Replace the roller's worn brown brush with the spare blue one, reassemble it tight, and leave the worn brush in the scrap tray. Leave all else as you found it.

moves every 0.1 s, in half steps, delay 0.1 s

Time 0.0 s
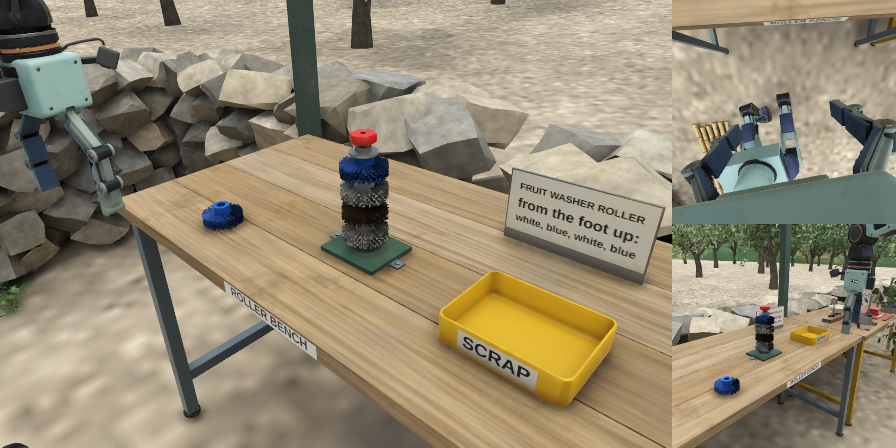C529 R414568398500600500582500443138e334482365

hold
B503498500
B510494500
B519487500
B528481500
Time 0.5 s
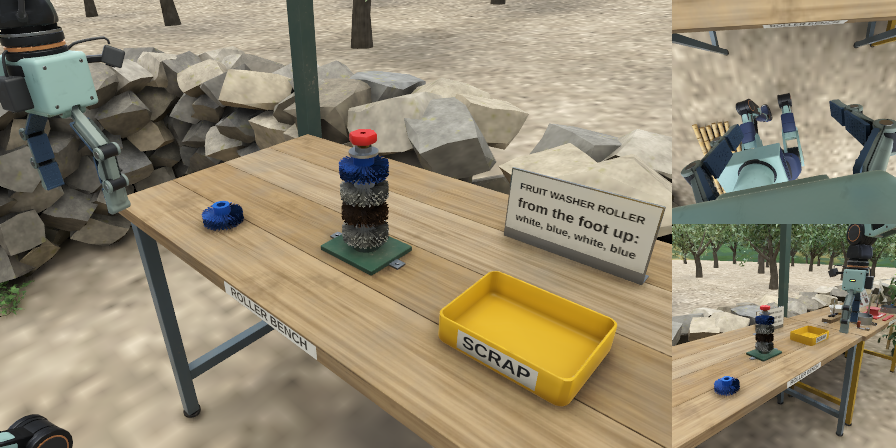C529 R417568399501600500582499443138e336482365

B537475500
B544471501
B548468501
B551466500
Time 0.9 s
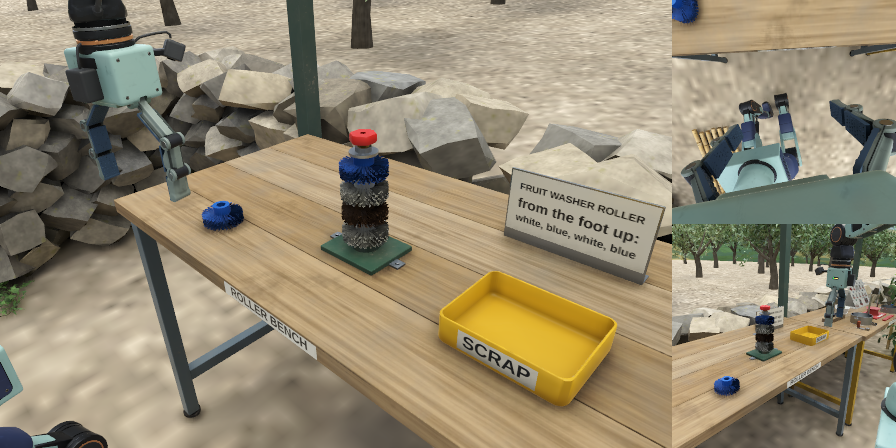C529 R435568407500600500583500444138e352482372

B553465500
B553465500
B549467501
B545470501
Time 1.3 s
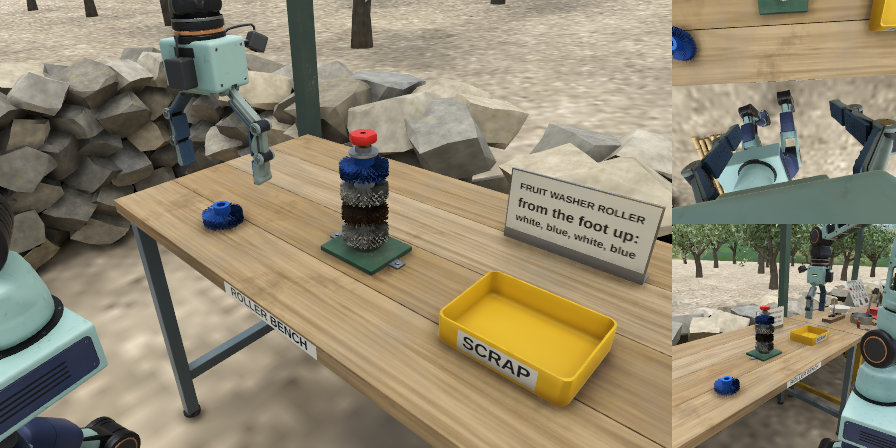C529 R460568417500600500583500444138e378482383

B539474500
B532479500
B523485500
B513491500
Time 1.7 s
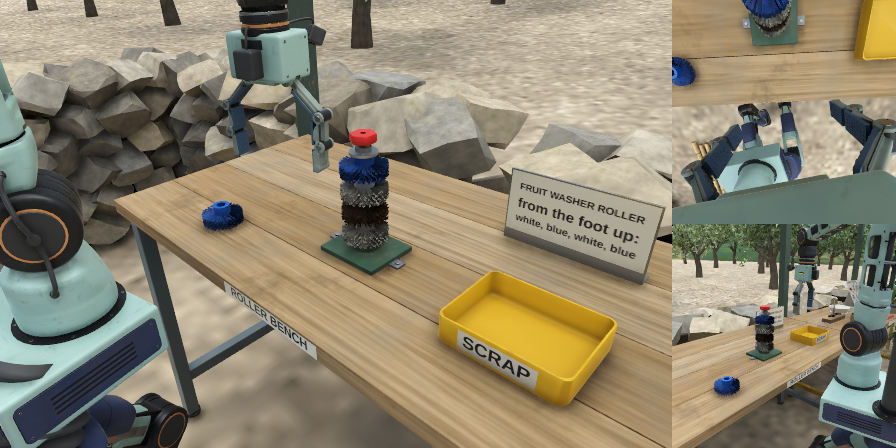C529 R479568424500600500583500444138e397482391

hold
hold
hold
hold
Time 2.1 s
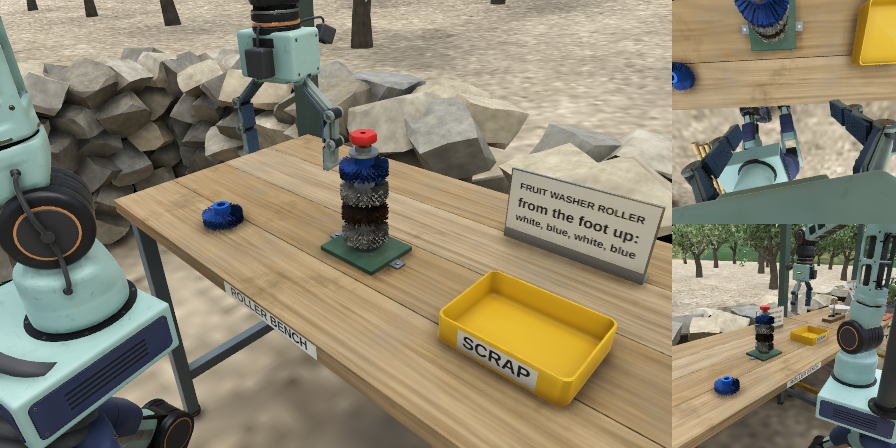C529 R480568425500600500583500444138e401482392

hold
R507484510500502500500
R517466520500504500500
R531450537500508500500
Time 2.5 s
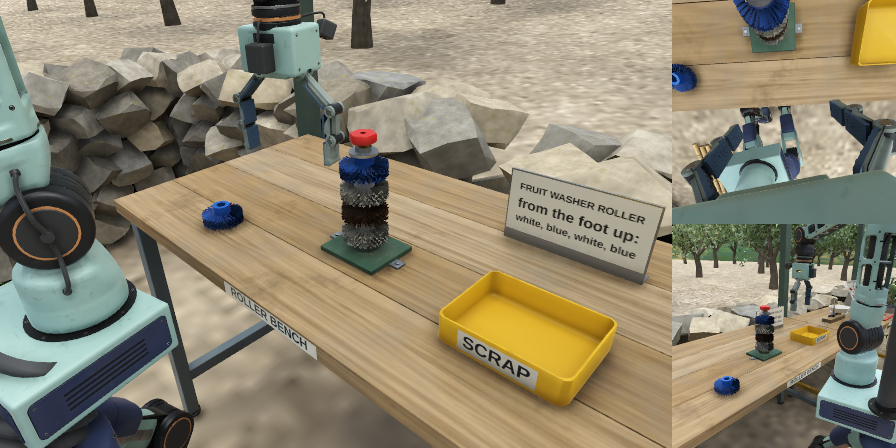C529 R481566426500600500582500443138e401482392

R544440552500510500460
R555450567500512500460
R563466578500512500460
R566486583501512502460
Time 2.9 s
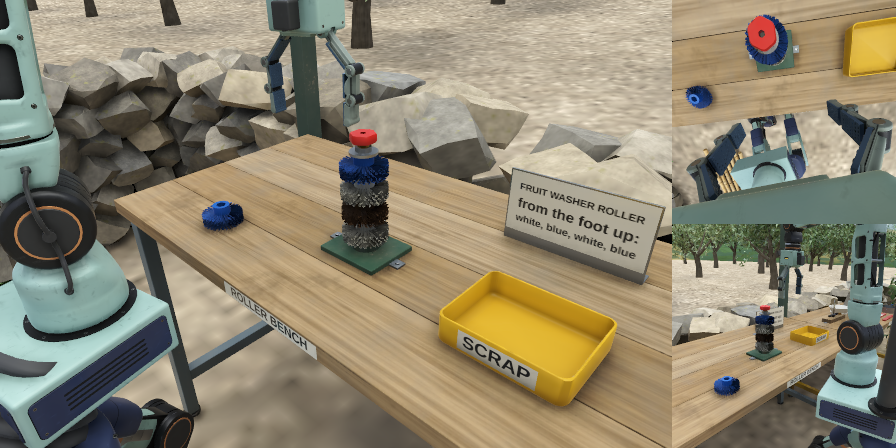C529 R492555438500600500577499436127e411482398

R568498582501512502460
R568502582502512499460
R567502580502510499500
R552502563502508499500
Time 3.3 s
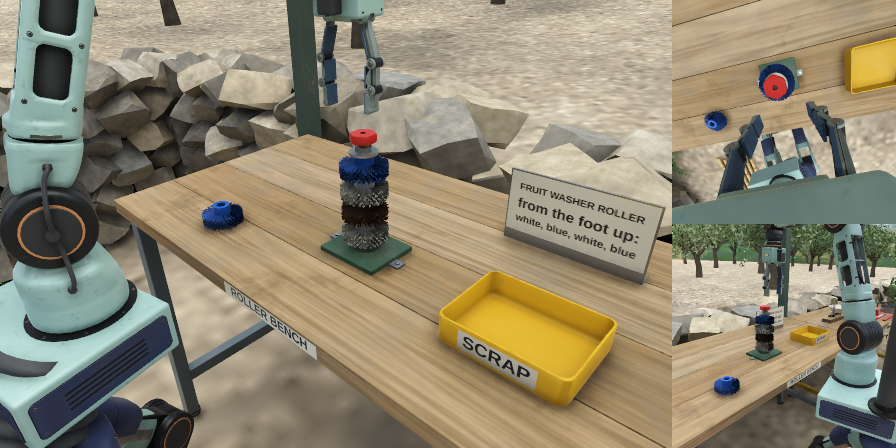C529 R507553456499600500571500430070e430486409

R536502543502506499500
R517500520
R505500507
hold
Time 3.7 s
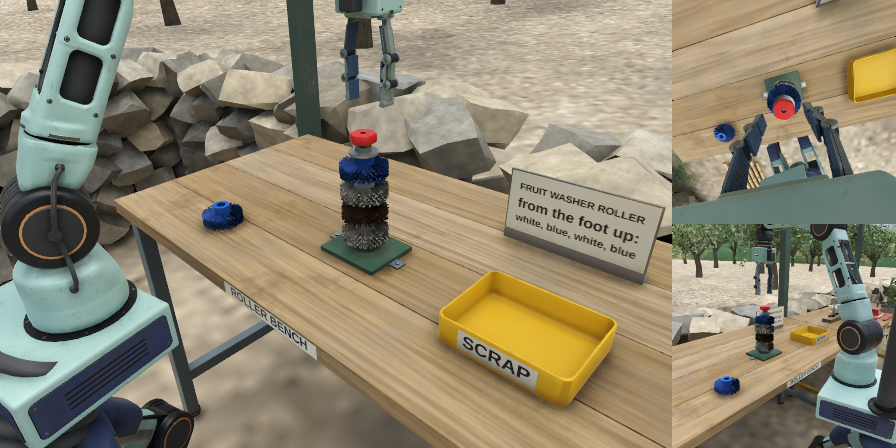C529 R513554464499600500569500427067e440492417

hold
R500500500
hold
R499506498500520500500
R495516496500556500500
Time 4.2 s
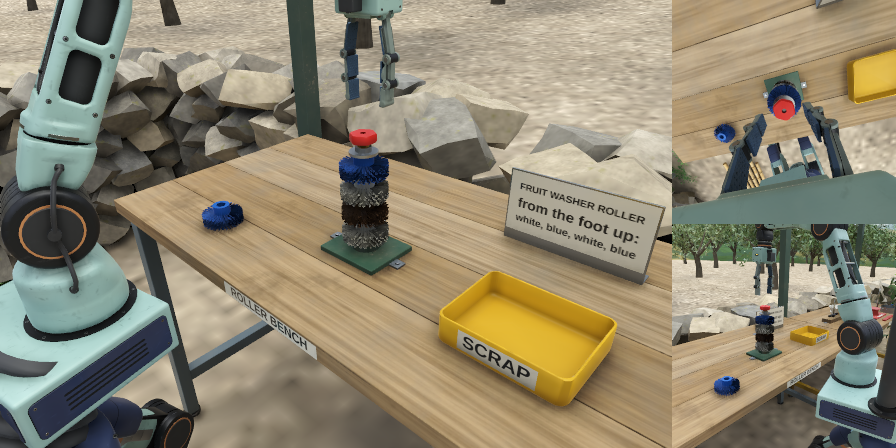C529 R513554464500600500569500427067e439491417

R492524496500586500500
R489528495500600500500
R489530495498606501500
R491530494498608501500
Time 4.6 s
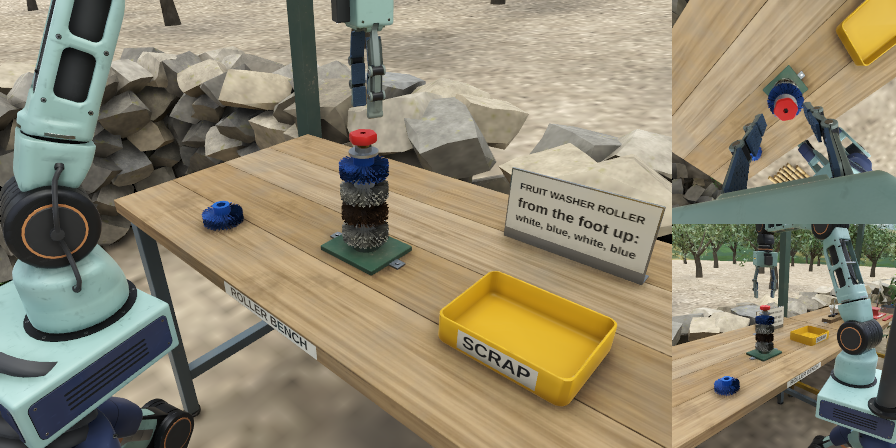C529 R512558463500600501520501402066e436490417

R495532496500608500500
R499532498500608500500
R500530500500602500500
R500530500498596501500
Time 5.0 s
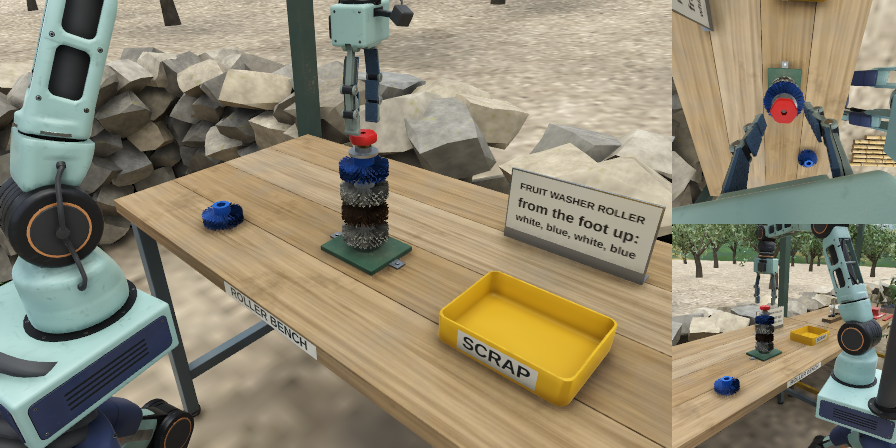C529 R510565462500600500443500418067e434490418

R499520498500572500467
R500510500500534500500
hold
hold
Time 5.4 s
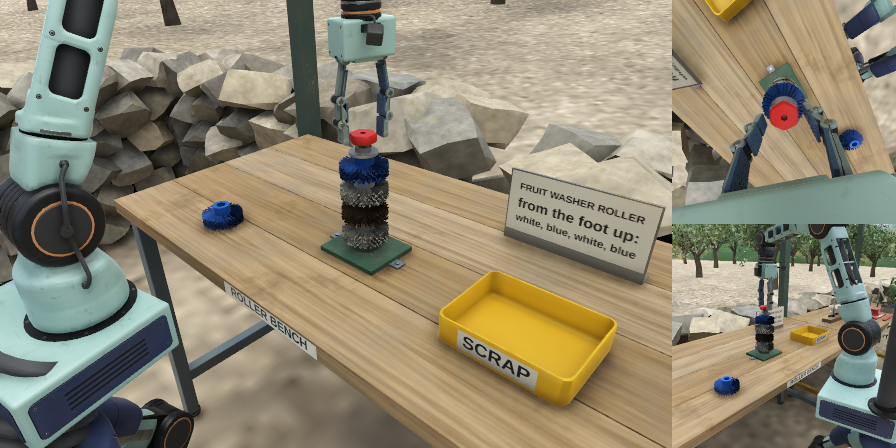C529 R510570462500600500410500457061e433490420

hold
hold
hold
hold
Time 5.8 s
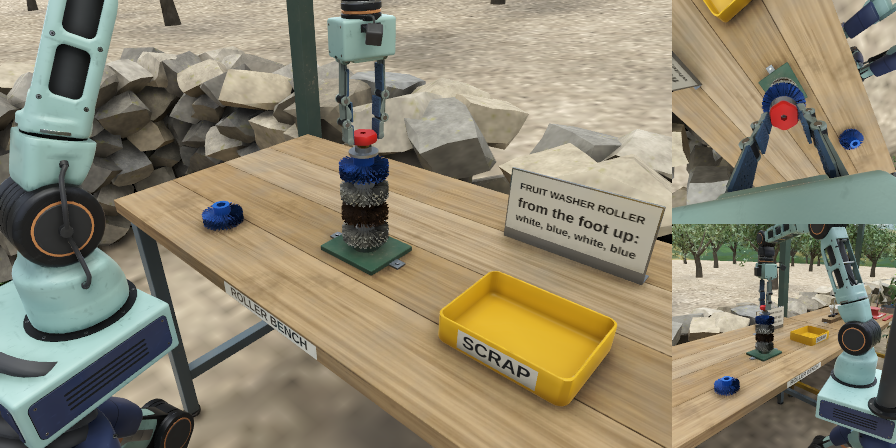C529 R510570462500600500410500457046e434490420

hold
hold
R500500500499454498500
R500500500499408498500
R500500500502392499500
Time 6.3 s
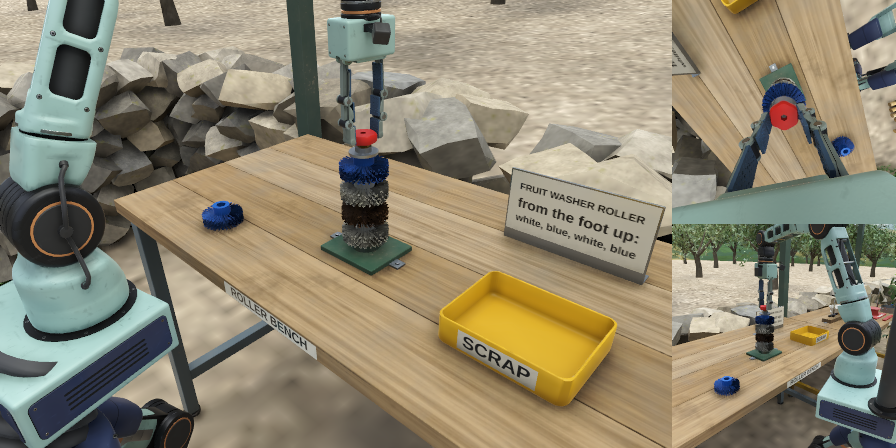C529 R510570462500600499422500438045e434490420

R500500500502388499500
R500500500502388499500
R500500500502390499500
R500500500503388500500
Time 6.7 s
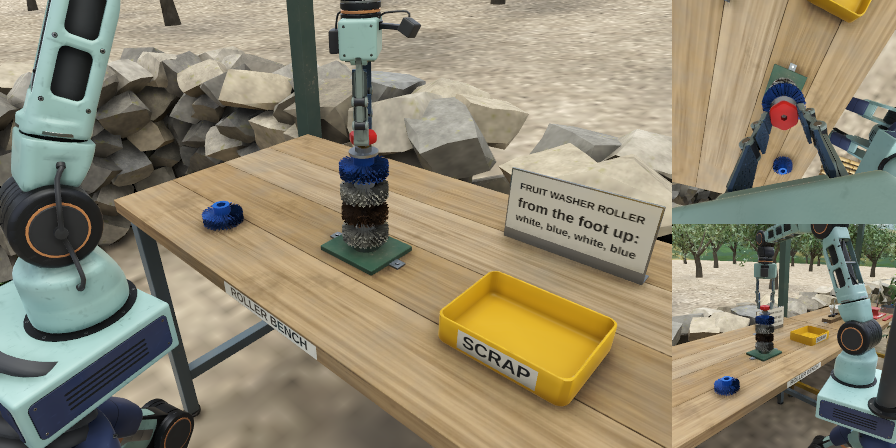C529 R510570462500600499493499400045e435490418

R500500500503390500500
R500500500503390500500
R500500500503388500500
R500500500503388500500
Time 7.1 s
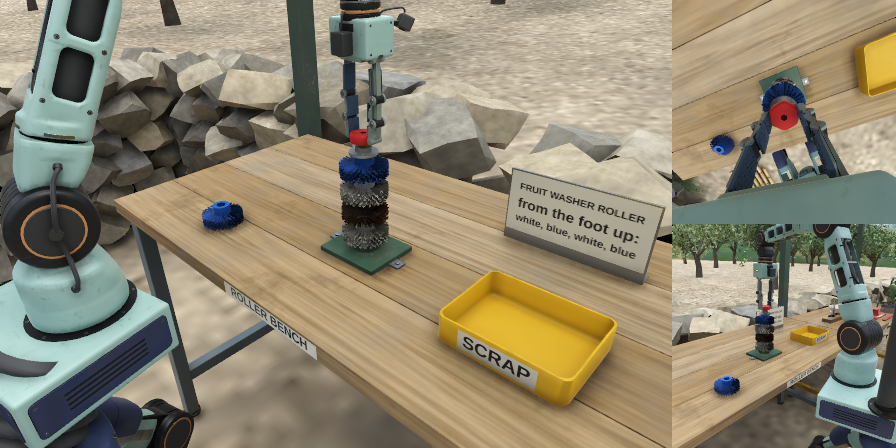C529 R510570462500600499569499427045e436490416

R500500500503388500500
R502500499501390502500
R502500499501390502500
R502500499501390502500
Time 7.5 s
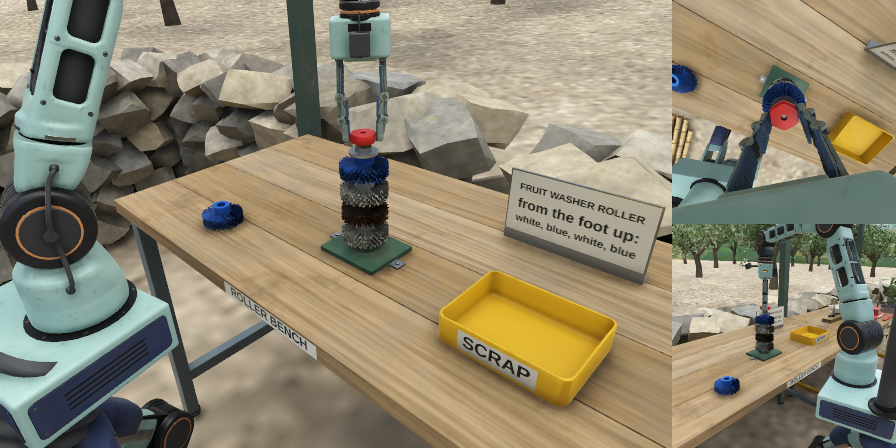C529 R510570462501600500600499502045e437490414

R502500499501388502500
R502500499500390500500
R502500499500390500500e514502485
R502500499500388500500
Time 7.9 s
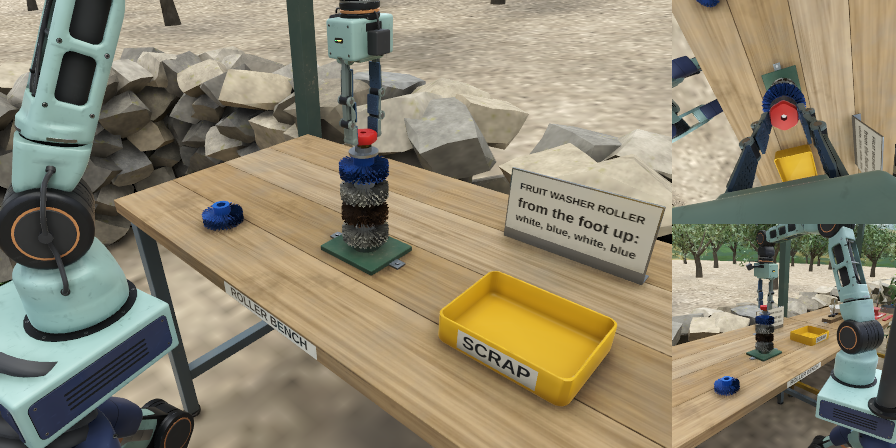C529 R510570462501600500566499575045e439490411

R502500499500390500500
R502500499500390500500
R502500499500396500500
R502500499500436500500
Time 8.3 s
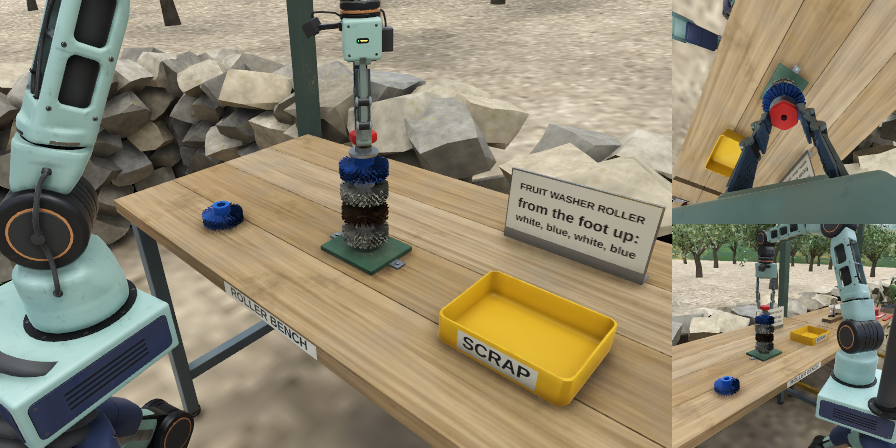C529 R510570462500600500490500600045e441490408

R502500499500476500500
hold
hold
R502500499500508500511
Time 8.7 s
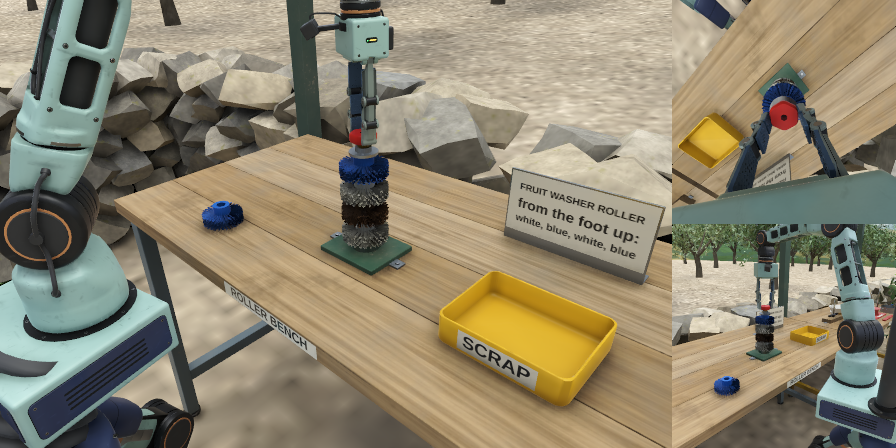C529 R510570462500600500471500596045e442491408

R502500499500520500500
R500500500500552500500
R500500503500586500500
R498500501500604500500
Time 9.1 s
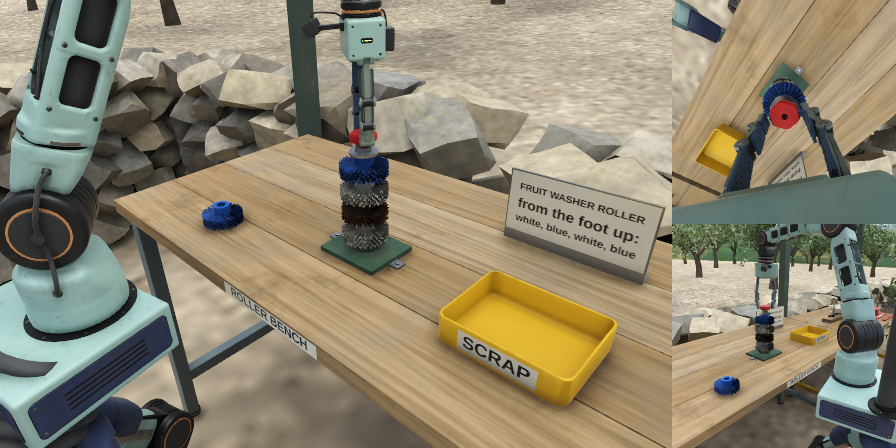C529 R510570462500600500498500600056e441490408

R500500500500606500500
R500500500498606501500
R501500502498608501500
R500500500500606500500
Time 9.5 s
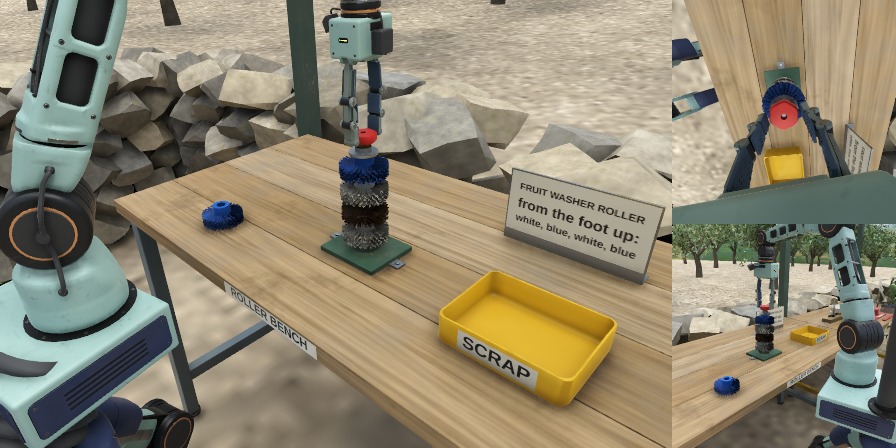C529 R510570462500600500570500572056e440490411

R500500500500608500500
R500500500500608500500
R501500502500606500500
R500498500500606500500
